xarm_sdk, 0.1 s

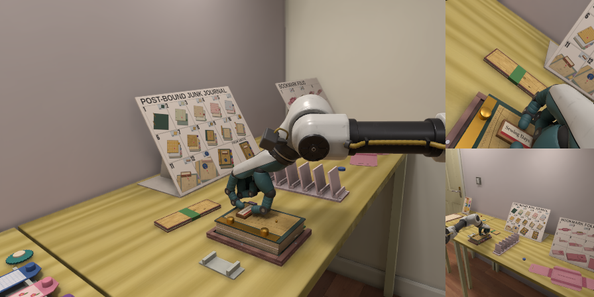R 599 -382 815, 9 6 -99, 84 -55 4, 9, tips 18 30 107, 18 62 109, 7 46 63, -10 43 56, -22 42 51. Base. Camera 574 177 1092, 12 -96 -25, -99 -11 -5
arm.set_servo_cartesian([598.6, -382.3, 814.6, 177.8, -5.8, 57.0])
arm.set_gripper_position(82)
arm.move_thumb(17.8, 29.7, 107.1)
arm.move_index(18.3, 62.3, 108.8)
arm.move_middle(6.6, 45.5, 63.2)
arm.move_ring(-10.4, 42.6, 56.1)
arm.move_little(-22.0, 41.7, 50.9)
base.move(0.0, 0.0, 0.0)

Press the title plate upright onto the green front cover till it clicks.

arm.set_servo_cartesian([598.8, -381.5, 816.4, 177.9, -5.8, 57.0])
arm.set_gripper_position(0)
arm.move_thumb(18.3, 37.0, 103.4)
arm.move_index(19.9, 53.2, 104.4)
arm.move_middle(6.6, 44.7, 63.9)
arm.move_ring(-10.2, 42.4, 56.3)
arm.move_little(-21.4, 41.3, 51.1)
base.move(0.1, 0.0, 0.0)
